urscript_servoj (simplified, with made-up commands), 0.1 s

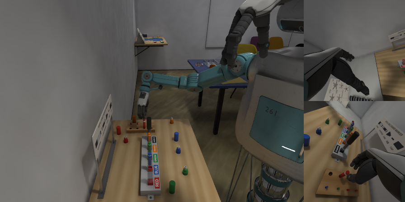R joints 5 55 29 66 82 -87 -73, 363 -600 910, 0 0 -100, 78 62 0, 26, tips 15 27 124, 24 67 125, 6 68 125. L joints 123 7 -60 75 72 -115 61, 472 28 1383, 0 0 -100, -100 0 0, 96, tips 15 12 123, 21 -106 124, 4 -106 125. Torso joints 349. Base. Camera 834 252 1465, -48 -77 -43, -85 53 -1
right: servoj([0.0939, 0.9641, 0.5058, 1.1559, 1.4307, -1.5243, -1.2753])
right: rq_move(187)
right: set_thumb([0.015, 0.027, 0.124])
right: set_index([0.024, 0.067, 0.125])
right: set_middle([0.006, 0.068, 0.125])
left: servoj([2.1483, 0.1261, -1.0424, 1.3053, 1.2570, -2.0051, 1.0659])
left: rq_move(0)
left: set_thumb([0.015, 0.012, 0.123])
left: set_index([0.021, -0.106, 0.124])
left: set_middle([0.004, -0.106, 0.125])
set_torso([0.349])
set_base([0.000, 0.000, 0.0000])

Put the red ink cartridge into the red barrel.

right: servoj([0.0945, 0.9594, 0.5020, 1.1526, 1.4273, -1.5187, -1.2795])
right: rq_move(190)
right: set_thumb([0.015, 0.029, 0.124])
right: set_index([0.024, 0.065, 0.125])
right: set_middle([0.006, 0.066, 0.125])
set_base([0.000, 0.000, -0.0004])
